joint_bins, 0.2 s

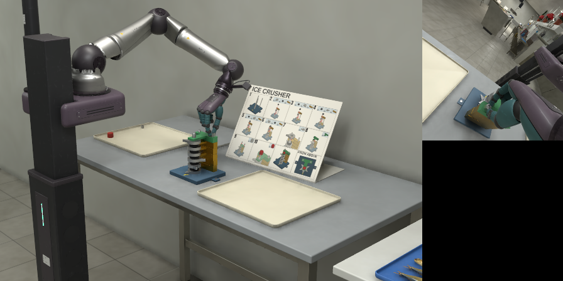R joints -5 72 -61 87 34 81 121, 374 -279 161, -1 0 -100, -100 4 1, 0, tips 14 38 123, 18 58 125, 6 45 63, -10 43 56, -22 41 51. Torso joints 861. Base. Camera -1142 -1862 813, 66 69 -30, 72 -69 0

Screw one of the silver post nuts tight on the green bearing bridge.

128 128 128 128 128 128 128 0 124 117 132 128 139 133 128 128 128 128 128 128 128 128 128 128 128 128 128
